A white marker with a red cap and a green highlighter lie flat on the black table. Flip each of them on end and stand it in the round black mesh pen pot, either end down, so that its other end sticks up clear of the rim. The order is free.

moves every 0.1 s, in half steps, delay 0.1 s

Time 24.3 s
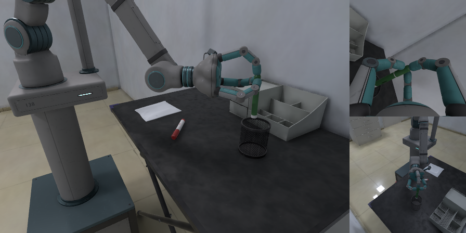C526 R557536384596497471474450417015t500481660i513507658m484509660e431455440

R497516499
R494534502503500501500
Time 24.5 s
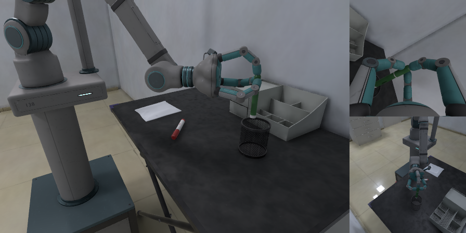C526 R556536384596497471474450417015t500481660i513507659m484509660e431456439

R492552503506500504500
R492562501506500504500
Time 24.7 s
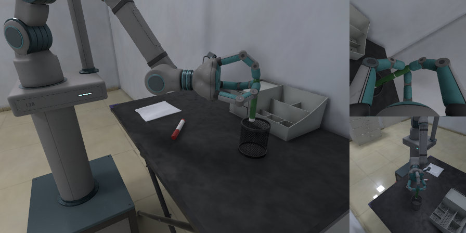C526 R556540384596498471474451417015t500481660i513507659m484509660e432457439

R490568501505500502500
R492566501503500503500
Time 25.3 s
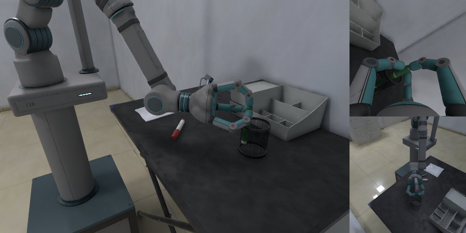C526 R554559385596502471476453415015t500481660i513507659m484509660e438468437

R500510500
hold
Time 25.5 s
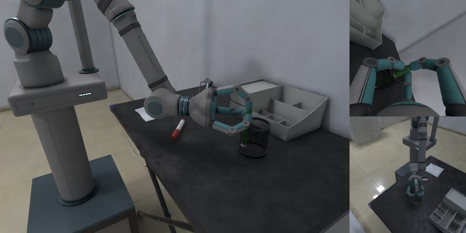C526 R554562385596502471476453415015t500481660i514507659m484509660e439470437

hold
Ri499500499m501497498
Rt500501500i499500500m501499500
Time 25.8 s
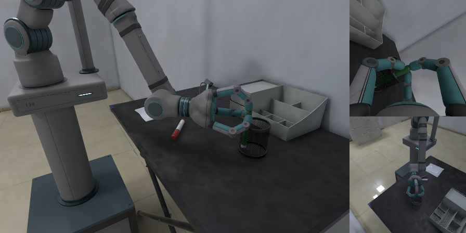C526 R554562385596502471476453415015t500481660i513507659m484509660e439470437

Rt500499500i501500500m499500500
Rt500497500i503501500m498501500
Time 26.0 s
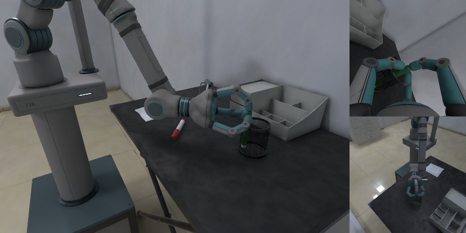C526 R554562385596502471476453415016t500481661i513507658m484509660e439470437

Rt500495499i505502500m496502499
Rt500492500i508505501m493504500
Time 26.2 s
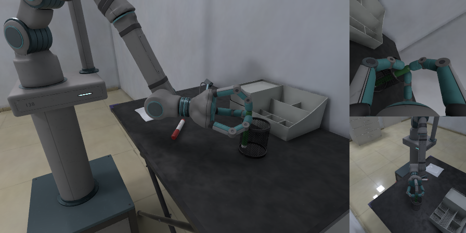C526 R554562385596502471476453415018t500480661i514507659m483510661e439470437

Rt500494500i507505502m495503500
Ri505504502m497502501
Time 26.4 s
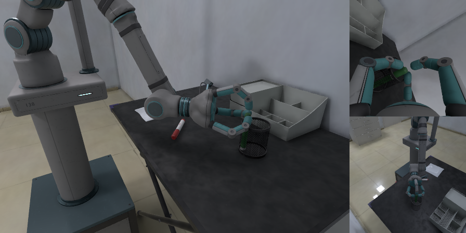C526 R554562385596502471476453415026t500475660i518509659m480512660e439470437

hold
Rt500501500
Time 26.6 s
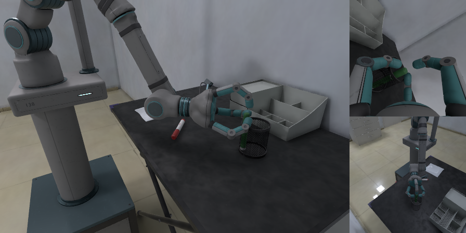C526 R554562385596502471476453415033t500472661i522512660m477513660e439470437

hold
hold
R491484503t500496500i504502500m497502500
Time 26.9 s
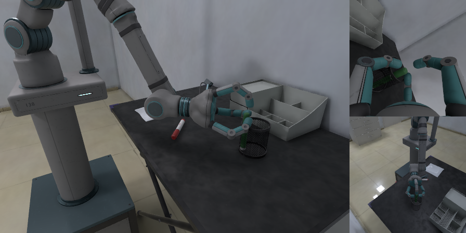C526 R554562385596502471476453415034t500473661i523513661m477513661e439470437

R477468508
R458452514499500503500i503502500
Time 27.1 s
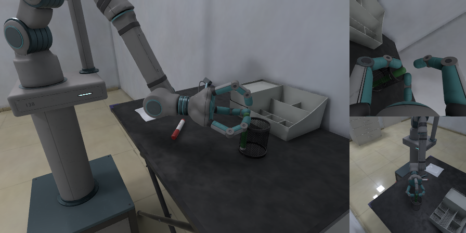C526 R552560385596502471476453415038t500471661i525514661m475514661e438469437

R444450521498498505500
R439454527493498515500
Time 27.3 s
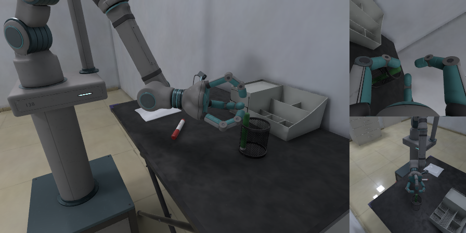C526 R547555387596503471476452415041t500469661i527515661m474515661e434463438

R440466529488496527500
R451476529486494532500
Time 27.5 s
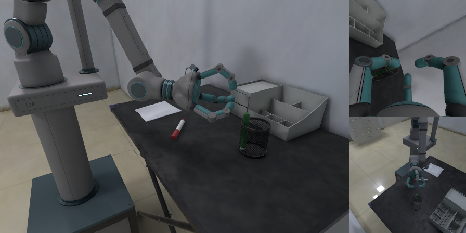C526 R540551390596509472481448417042t500469661i527515661m474515661e429455440

R461486528484492535500
R468490530484490535500
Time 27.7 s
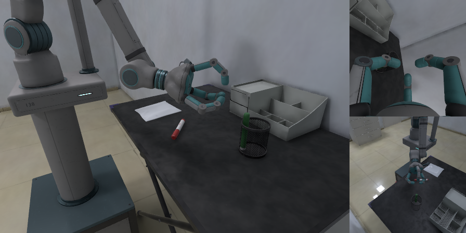C526 R535549393594519474490441420042t500469661i527515661m474515661e421447443

R472492531486490532500
R475494532486488532500
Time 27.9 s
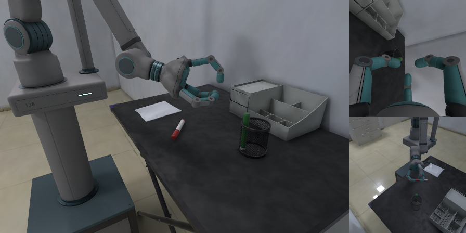C526 R532549396593527475498437423042t500469661i527515661m474515661e415441445

R475496532486486532500
R477498531486486532500
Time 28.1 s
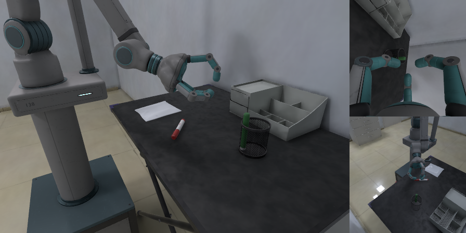C526 R528548400589539478512432428042t500469661i527515661m474515661e410436447

R479500532488484532500
R480500534488484532500
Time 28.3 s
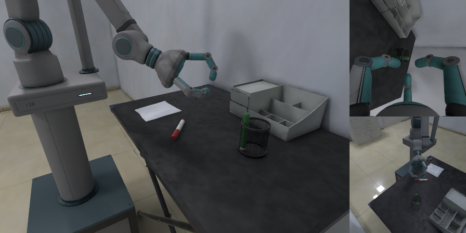C526 R526549404585548480524430433042t500469661i527515661m474515661e406433449

R480500534488482532500
R480500534489480531500
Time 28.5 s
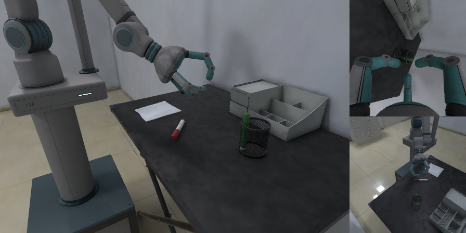C526 R524549407582555482533430437042t500469661i527515661m474515661e402430451

R482500534489480529500
R482502534489480529500
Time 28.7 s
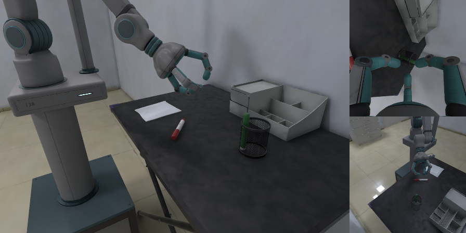C526 R521550411575565486549433444042t500469661i527515661m474515661e399429452

R481502532489480529500
R482504534491478529500
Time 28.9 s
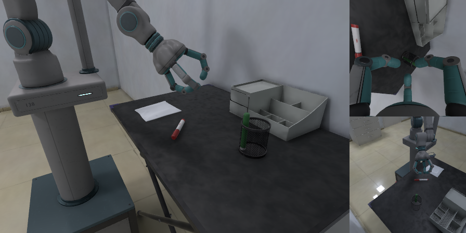C526 R518550415568572488560436451042t500469661i527515661m474515661e397427453

R484506535491478529500
R484510535493476528500
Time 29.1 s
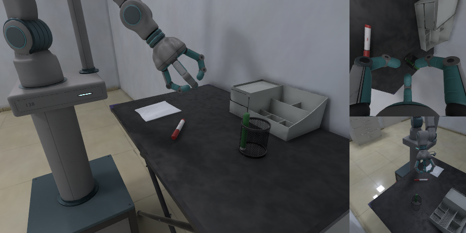C526 R516551419561579491570441459042t500469661i527515661m474515661e396426454

R484512533493476528500
R483514531493476528500
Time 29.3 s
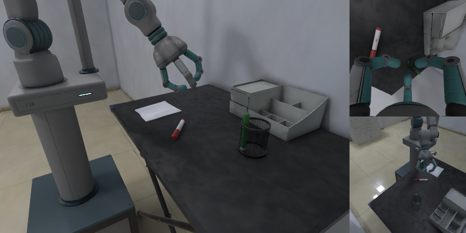C526 R514552422553584493579447468042t500469661i527515661m474515661e397426454

R484516529493476528500
R486520526495474527500
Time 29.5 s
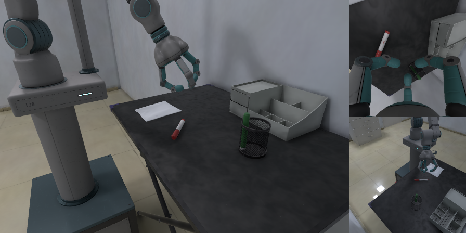C526 R512554426545589495586455477042t500469661i527515661m474515661e398426455

R487526524495474527500
R489528523496474527500
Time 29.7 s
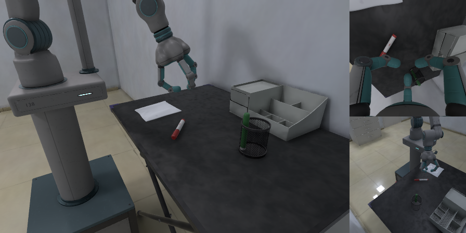C526 R510557428536593497592464487042t500469661i527515661m474515661e401427455

R491530522496474527500
R491534518496476527500
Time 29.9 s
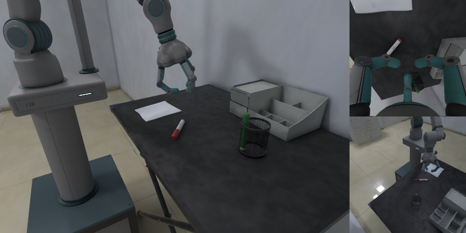C526 R508560431527596498596473497042t500469661i527515661m474515661e405429456

R493540515499476528500
R494550515499474528500
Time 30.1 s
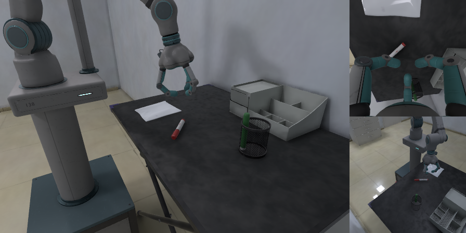C526 R507564433517599499598483507042t500469661i527515661m474515661e410431456

R496560512500476525500
R497570510500484517500
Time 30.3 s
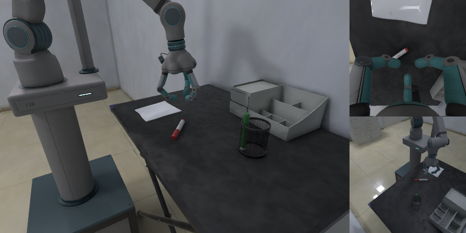C526 R506570435506600499598494517042t500469661i527515661m474515661e416435456

R498572505501492508500
R499560503501496504500
